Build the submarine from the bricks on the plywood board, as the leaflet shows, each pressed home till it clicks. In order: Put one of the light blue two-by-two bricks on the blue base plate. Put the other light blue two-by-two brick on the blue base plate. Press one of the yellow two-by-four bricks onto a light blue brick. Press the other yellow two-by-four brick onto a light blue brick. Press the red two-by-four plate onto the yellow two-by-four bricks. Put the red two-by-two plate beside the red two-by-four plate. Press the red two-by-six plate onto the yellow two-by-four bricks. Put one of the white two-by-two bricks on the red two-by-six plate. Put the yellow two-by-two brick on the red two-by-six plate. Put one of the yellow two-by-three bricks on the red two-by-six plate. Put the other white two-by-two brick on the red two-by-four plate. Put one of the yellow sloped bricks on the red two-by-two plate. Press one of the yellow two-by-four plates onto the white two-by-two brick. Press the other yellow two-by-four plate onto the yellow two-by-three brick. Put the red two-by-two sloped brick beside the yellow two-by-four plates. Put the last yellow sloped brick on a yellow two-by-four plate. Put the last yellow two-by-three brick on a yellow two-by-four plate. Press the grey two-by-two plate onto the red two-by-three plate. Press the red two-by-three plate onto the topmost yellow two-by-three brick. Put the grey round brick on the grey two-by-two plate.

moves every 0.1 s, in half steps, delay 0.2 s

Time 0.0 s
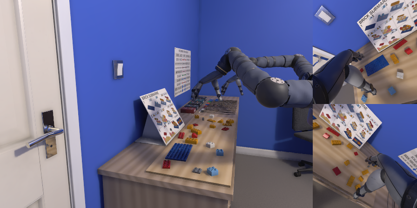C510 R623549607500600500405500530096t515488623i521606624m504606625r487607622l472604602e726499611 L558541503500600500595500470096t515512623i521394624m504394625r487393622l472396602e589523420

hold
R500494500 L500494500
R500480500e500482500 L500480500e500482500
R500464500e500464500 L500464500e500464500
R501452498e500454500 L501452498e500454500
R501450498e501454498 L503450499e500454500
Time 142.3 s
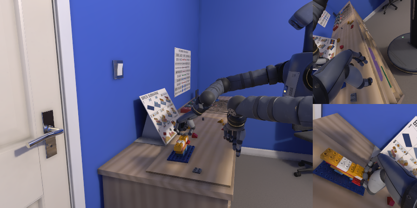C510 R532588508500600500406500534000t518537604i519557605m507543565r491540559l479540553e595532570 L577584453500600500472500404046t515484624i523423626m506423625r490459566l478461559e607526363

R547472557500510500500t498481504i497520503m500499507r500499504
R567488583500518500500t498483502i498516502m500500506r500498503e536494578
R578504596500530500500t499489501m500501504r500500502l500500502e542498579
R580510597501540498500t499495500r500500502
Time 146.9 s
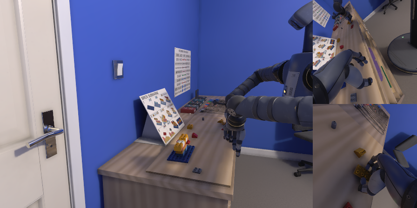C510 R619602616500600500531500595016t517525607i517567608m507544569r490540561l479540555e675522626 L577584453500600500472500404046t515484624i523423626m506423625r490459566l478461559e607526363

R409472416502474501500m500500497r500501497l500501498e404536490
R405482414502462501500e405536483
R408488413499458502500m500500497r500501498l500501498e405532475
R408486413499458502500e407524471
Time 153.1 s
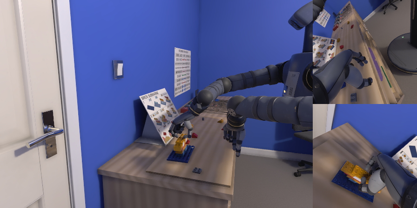C510 R526586493500600500405500530009t517529606i518563607m506543574r490540566l479539559e591531555 L577584453500600500472500404046t515484624i523423626m506423625r490459566l478461559e607526363

R500510500t501504499i501496499m500500499r500500499l500500499
R502520501t500502500i500499500m500501500r501500500l500500501
R502532501t500502499i500497499m500500499l501500500e502510496
R502542501t501505498i501495498m500500498r500501498l500500498e503514495
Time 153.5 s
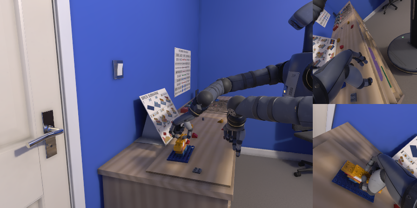C510 R526587493500600500405500530005t518531605i518560607m506543573r490540566l479539559e591532555 L577584453500600500472500404046t515484624i523423626m506423625r490459566l478461559e607526363

R502542501t501509498i501491497m500500497r500500497l501500497
R502534501m500500497
R502518501m500500497r500500497l501501497
R499504502i500498502m500500497r500500497
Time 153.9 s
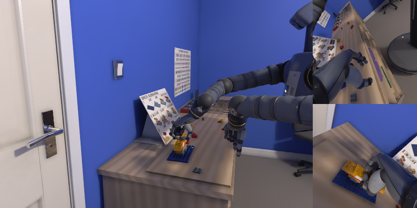C510 R526589493499600500405499530000t518537601i519555602m506543571r490540563l479539557e591532555 L578584453500600500472500404046t515484624i523423626m506423625r490459566l478461559e607525363

R496500503t500500504i499503503m500500497l500500498
Rt500498503i499504502m500500497r500500497l500500498
Rt500497503i499505503m500500497l500500498
Rt500496503i499506503m500501498l500501498
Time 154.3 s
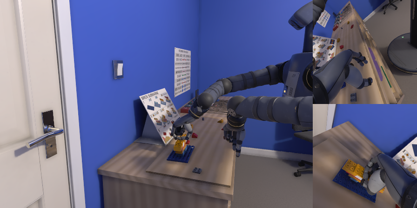C510 R526589492500600500405500530000t518540603i519553604m506543567r490540560l479540554e591532555 L577584453500600500472500404046t515484624i523423626m506423625r490459566l478461559e607526363

R500502504t500495503r500501499l500501499 Lt500503500i500498500m501497500
R505484516t500492504i499509503m500500502r500501501l500500501
R514466534500498500500t498487504i498515503m500500504r500499503
R531464566500490500500t497483502i497518501m500500506r500499506l500499505e514478584 Lt500501500
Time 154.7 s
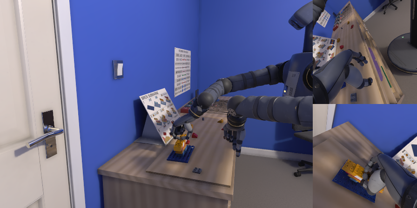C510 R527587494500600500405500530001t518535606i519559607m506544565r491541559l479540553e591531556 L577584453500600500472500404049t515485624i523421626m506421625r490459566l478461559e607526363

R549478596500480500500t498486501i498514500m500500506r500499504l500499504e530482618 L501500507
R556492613498470499500t500490500m500500505e551486638 L495502531
R555500615498462499500t500496499r500500502l500500502 L486502561
R555504615501458498500m500500502 L478504593
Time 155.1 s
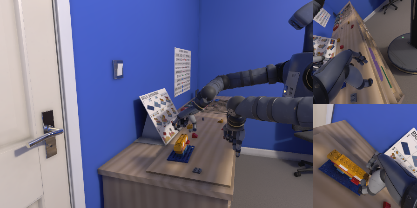C510 R535582512499600500401499516027t515518608i516577608m506544572r491540564l478539557e598528580 L577584455500600500472500404051t515486624i523421625m507420625r490459566l478461559e605527365

R556504613501458498500l500500502 L476508614e414534581
R556504613499458497500r499501501 L474508622e416534594
R556502613499458497500 L473506624e424530600
R556502613500460500500 L475506625
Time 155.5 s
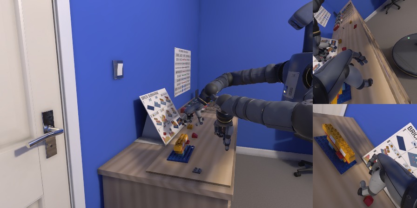C510 R547583537500600500401500485029t515517607i516577608m506544574r490540565l478539559e618525607 L571586478501600500472500404051t515486624i523421625m507420625r490459566l478461559e587535382

R556502613500460500500 L474506622
R556502613498458499500 L474506622
R554502612498458499500 L471506623
R554502612501458498500 L471506623
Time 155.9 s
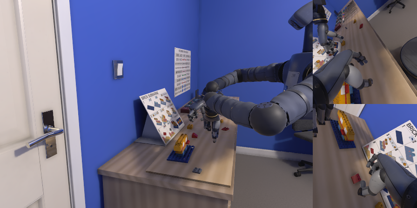C510 R560583561500600500410500455029t515517607i516577608m506544574r490540566l478539560e643520622 L566587505501600499472500404051t515486624i523421625m507420625r490459566l478461559e574540406

R554502612501458498500 L473506624e479500620
R554502612500458500500 L473506624e489496623
R554504612500460500500 L472508621e499494626
R555504610499466497500 L473512619
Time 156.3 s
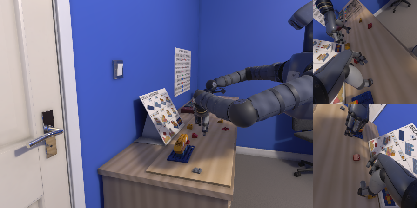C510 R571584586499600500428500430029t515517607i516577608m506544574r490540566l478539560e661518626 L560588532501600499472500404051t515486624i523421625m507420625r490459566l478461559e569540434

R551502604499476497500 L474516613e521490627
R541502585500486500500 L480526585e521482597
R531502562 L486532552
R517500532 L489520521
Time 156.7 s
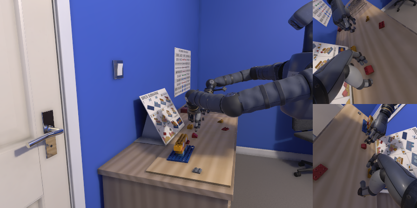C510 R582584608499600499442499418029t515517607i516577608m506544574r490540566l478539560e670517627 L555592556501600499472499404051t515486624i523421625m507420625r490459566l478461559e573538460

L495508504
hold
hold
hold
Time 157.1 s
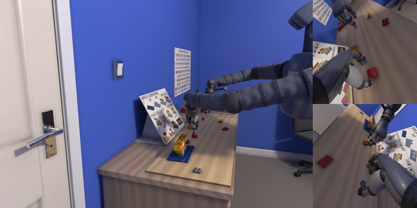C510 R584584612500600500443500418029t515517607i516577608m506544574r490540566l478539560e671517627 L554595559500600500472500404051t515486624i523421625m507420625r490459566l478461559e575538465

Rt501498504i500503505m500500504
Rt503491512i501512514m499505522
Rt501481516i503522516m499528544
Rt497475512i505522511m500551545
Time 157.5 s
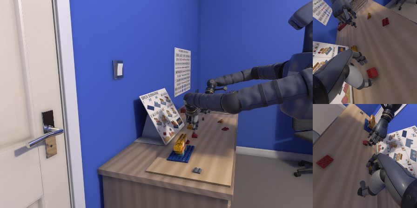C510 R584584612500600500443500418034t517514611i516582614m506544581r490540566l478539560e671517627 L554595559500600500472500404051t515486624i523421625m507420625r490459566l478461559e575538464

Rt499481505i505512504m501553528
Rt500489500i505503501m502539508
Rt500496499i503502499m501519500
hold
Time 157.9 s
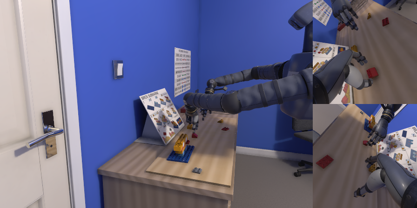C510 R584584612500600500443500418096t516490624i522603625m506598626r490540566l478539560e671517627 L554595559500600500472500404051t515486624i523421625m507420625r490459566l478461559e575538464

hold
R524504519t500512501i501494500m500491500 L497520496t500495500i500505500m500505500
R552510539t500517501i501491500m500487500 L496540495502502501500
R576514558m500488500 L499538497t500495500i500505500
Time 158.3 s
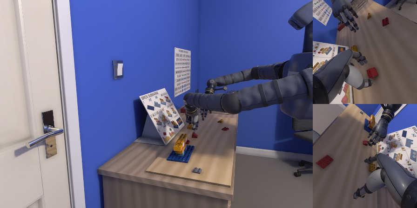C510 R586585614500600500443500418096t515490623i523601626m506605625r490540566l478539560e672517627 L553597559500600500472500404050t515486624i523421626m507421625r490459566l478461559e575539465

R592518569t500512500i500491499m500488500 L502524501t500496500i500505500m500505500
R597524574i500490499m500488500 L500512500t500496500i500505500m500505500
R591528568t500508500i500489500m500488500 L500504500i500505500
R568532552t500506500i500499500m500499500 Lt500496500i500506500m500505500
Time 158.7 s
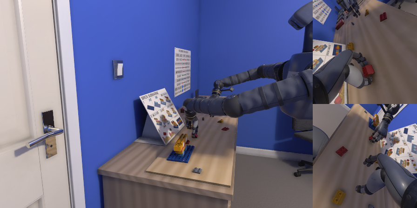C510 R604589628500600500442500418065t515508624i524588625m506588625r490540566l478539560e685514626 L553603558500600501471501404037t515480624i523428626m507428625r490459566l478461559e577542466

R540536530t501519498i499494500m500495499r500500498l501500498 Lt500496500i500506500m500505500
R518524514t500501500i500498500m500498500r501500500l501500500 Lt500496500i500506500
Rt501513498i499489499m500489498r500500499l501500499 Lt500501500i500501500m500505500
Rt499493501i500499500m500499501r500500501l500500501 Lt500493499i500505499m499503499
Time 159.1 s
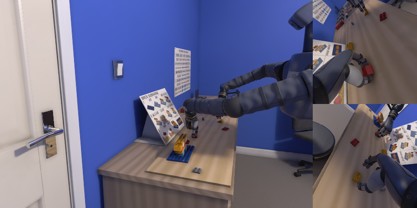C510 R615595636500600500443499418045t516521624i523581625m506581625r490540565l479539559e688513625 L553603558500600501471501404029t515477625i524433626m507433625r490459566l478461559e577542466

Lt502477494i499512496m499509496r500500498l501500498
Lt504463486i498518493m499514493r500500497
Rt500496500 Lt504461484i497520493m499516493l501499497
R500502500500502500500t500505500i500496500m500495500 L500494500t504461484i497520493m499517493r500500497
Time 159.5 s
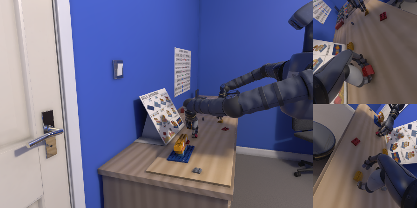C510 R615595636500600500443500418049t515515624i523579625m506580626r490540566l479539559e688513625 L553603558500600501471501404026t515476624i524435625m506434625r490459564l479461558e577542466

R499520502500510500500t500505500 L500470500r500500497l500500498
R500538504500514500500t500505500i500495500m500494500 L499440497500496500500i496521492m500518492l500500498
R499536502500510500500t500504500i500495500m500494500 L494414486500480500500t505462484r499500497l500500498
R500524500t500504500m500494500 L486402466500462500500e458446430
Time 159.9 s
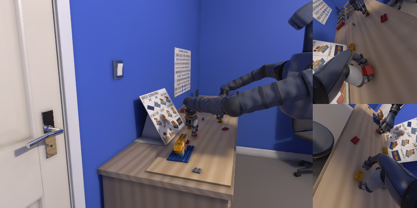C510 R614600636500600500438500422041t515519624i523576625m506575626r490540566l479539559e687514625 L553596558500600501472501404025t515475624i524435626m506434625r491459561l479460555e575540464

R499510497t500504500i501496500m500494500 L476414435500448500500r500499497l500499498e457442405
R501502498t500504500i501496500m500494500 L467440408501440498500e467450387
Rt500504500i500496500m500494500 L460466393501436498500
Rt500499500i500495500m500499500 L457484389499436497500r500499498l500499498
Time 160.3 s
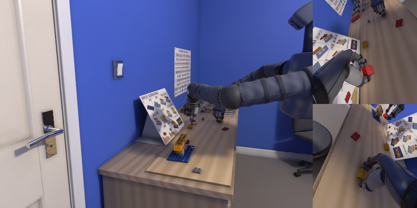C510 R614603637500600500436500423031t515523625i524570625m506568626r490540566l479539559e685514625 L548579545499600500508501400025t515475624i523435626m507434625r490459558l478459553e567528443

Ri500495500m500500499 L457494389499436497500
Ri500495500 L457496389501436498500
Rt501511498i499498499m500494498 L455496388501436498500
Rt502527493i498492497m499487496r500500498l500500498 L455498388499436497500e516492423
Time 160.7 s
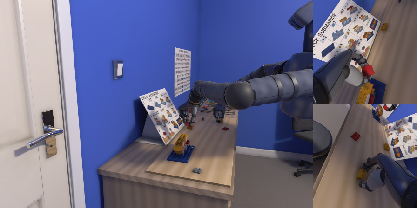C510 R614603637500600500437500423030t515521625i524566626m506567625r490540566l479539559e685514625 L538576521499600501554501416025t515475624i523435626m507434625r490458556l478458551e567525420

Rt504539486i498485495m499482493r500500497l501500497 L455498388498436499500
Rt504539483i498482493m499480491 L455498388498438499500
Rt504539484i498481494r500500497l501501497 L456504391498446499500
Rm499479491r500500497 L458512396498456499500e523500449
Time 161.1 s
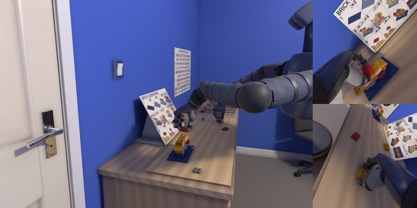C510 R615603637500600500436500423025t516526624i524566625m506566625r490540563l479539557e686514625 L528576496499600501587501450025t515475624i523435626m507434625r490458556l478458551e571525405

Rl500500498 L470526425500474500500e519500460
Ri497481493r500500497l500500498 L482534457e513506475
L493524483e506512492
Rt504539483r500501497l500501498 L498508495498500499500
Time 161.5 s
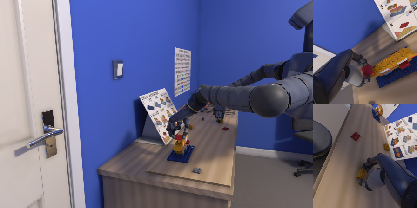C510 R615603636500600500436500423025t516525625i524566625m506565625r490540560l479540554e686514625 L522580479499600501595501469025t515475624i523435626m507434625r490458556l478458551e575525396

hold
hold
Rr500501498l500501498
hold
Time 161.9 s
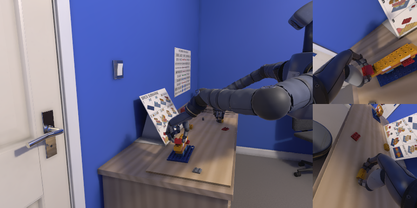C510 R615603637500600500436500423025t516525625i523566625m506565625r490541557l478541552e686514625 L521582479500600500595500469025t515475624i523435626m507434625r490458556l478458551e575526395

L500502500
Rt503538483r499502499 L500508500500502500500
L500514500
L502514501500502500500
L503510504
L503506506
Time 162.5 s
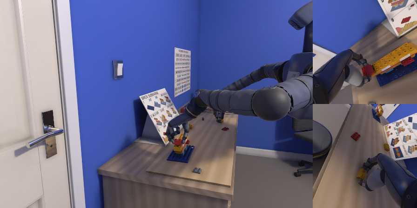C510 R615603637500600500436500423025t516525624i523566625m506565625r490543556l478542551e686514625 L521584479500600500595500468025t515475624i523435626m507434625r490458556l478458551e576527396

L501504507
L498504504
L494504503
L494504503
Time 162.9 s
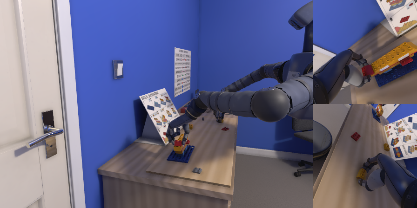C510 R615603636500600500437500423025t515525624i523566625m506565626r490543556l478542551e686514625 L522584480500600500595501468025t515475624i523435625m507434625r490458556l478458551e575528396

L494504503
L494502503
L495502502
L500502500
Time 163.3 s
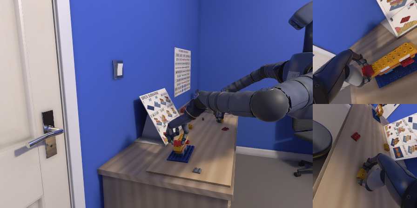C510 R615603636500600500437500423025t515525624i523566625m506565626r490543556l478542551e686514625 L521584480500600500595500468025t515475624i523435625m507435625r490458556l478458551e575528397

L503510499
L503522499
L503526499
hold
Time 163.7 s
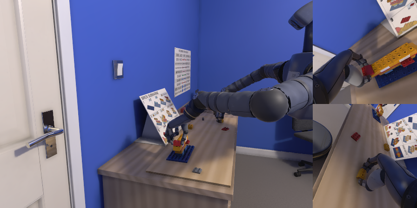C510 R615603636500600500437500423025t515525624i523566625m506565626r490543556l478542551e686514625 L520585480499600500595501468025t515475624i523435625m507435625r490458556l478458551e575529397

hold
hold
R491474491 L503508499t502479494i500511497m499509497
R482450475 L503498499t500499500i500500501m500501500
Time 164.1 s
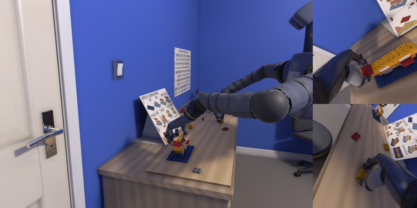C510 R615603637500600500436500423025t515525624i523566625m506565626r490543556l478542551e686514625 L520586480499600501595501468025t515475624i523435625m507435625r490458556l478458551e575529397

R461448445500506500500t503538484i498482494m499479490 L503496499t500502500i500499500m500499500
R445458416500512500500 L503492499t500503500i499498500m500498500
R437470401500520500500 L504470493t500503499i499497499m500497499
R433480396500528500500 L510448481500502500500t500506500i500492500m500492500r500501502l500501501e508466472
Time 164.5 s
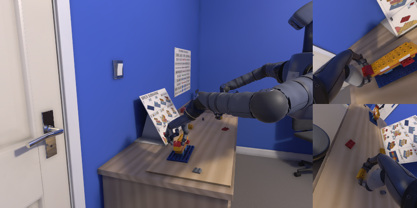C510 R607593625500600500433500426025t515525624i524566625m507565625r490543556l478542551e689512625 L521585480500600500595500468030t515478624i523433626m507433625r490458556l478458551e575528397

R434484395500532500500 L532454444500506500500t500508500i500491500m500491500r500503503l501503503
R432484394500534500500 L552476410500510500500t500505501i501493500r500501506l500501504
R432482394499534502500 L563496393500510500500t500502500r500501504l500501503
R432482394499534502500e439516508 L564510391501510498500r500500503l500499504
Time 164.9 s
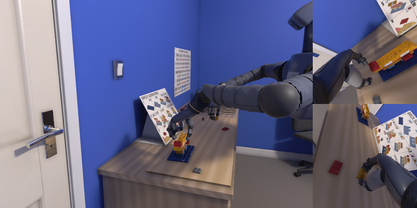C510 R592589603501600501418501442025t515525624i524566625m507565625r490543556l478542551e684514626 L527576469499600500593501464046t515485624i523424626m507424625r491460559l478460554e582523385

R433484396500534500500e422514506 L562518395501512498500t500499500r500500502l501501504
R432486398500534500500 L559524402498512499500r500500502l501501504
R432486398499534502500 L546530425r500500502
R430484397499534502500 L529530450501502498500r500500502
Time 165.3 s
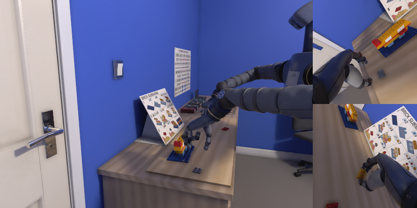C510 R578586580501600500407501464025t515525624i524566625m507565625r490543556l478542551e667518626 L541580446499600500590501456046t515484625i523423626m507423625r491460563l479461558e602520365

R430486397500534500500 L513520475r500500502
R430486397500534500500 L504508493
R432486398500534500500
R433484396500534500500e371520427
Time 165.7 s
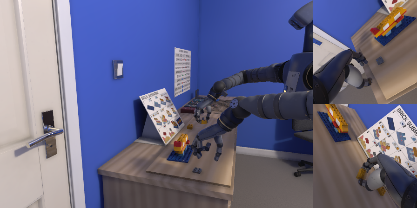C510 R562583557501600500401501488025t515525624i524566625m507565625r490543556l478542551e641525620 L545584439500600501590501455046t515484625i523423626m507423625r491460565l479461559e609519361

R433484396499534502500e376510414
R434484395501534503500m498478489
R434486395502532501500
R433486396500530500500
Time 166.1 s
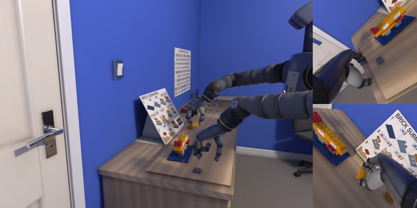C510 R547579534500600500401500514025t515525624i524566625m507565625r490543556l478542551e614529601 L545584439500600500590500456046t515484625i523423626m507423625r491460565l479461559e609519361

R433490396500522500500e424498383
R439496402500512500500e438492386
R454514428501506503500
R472528458
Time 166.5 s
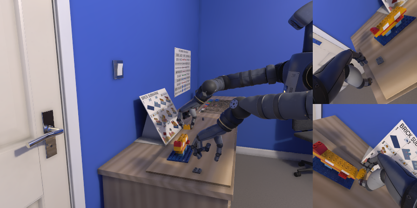C510 R533577512501600500405501531025t515525624i523566625m505565625r490543556l478542551e596529576 L545584439500600500590500456046t515484625i523423626m507423625r491460565l479461559e609519361

R488524485
hold
hold
R503500499
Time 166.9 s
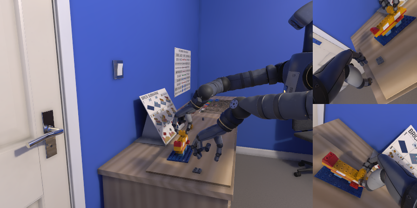C510 R529581507500600500405500532025t515525624i523566625m505565625r490543556l478542551e594531569 L545584439500600500590500456046t515484625i523423626m507423625r491460565l479461559e609519361

hold
R504500502500496500500
R505502503498492499500
R505508503
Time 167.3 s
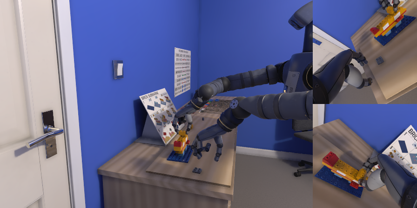C510 R530581506500600500405500530025t515525624i523566625m505565625r490543556l478542551e594531569 L545584439500600501590500456046t515484625i523423626m507423625r491460565l479461559e609519361

R502510501500498500500
R502508496t502538485
R503504495
R505502498
